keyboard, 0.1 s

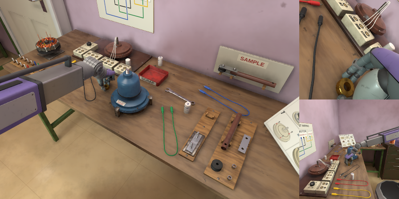R -234 681 794, 0 100 0, 16 0 99, 29, tips 14 24 122, 25 68 123, 7 69 123, -8 28 65, -17 31 56. Camera 696, -1 70 71, 100 1 0

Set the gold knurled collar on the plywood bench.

> r6 z2 thumb 0 -2 0 index 0 1 0 middle 0 1 0
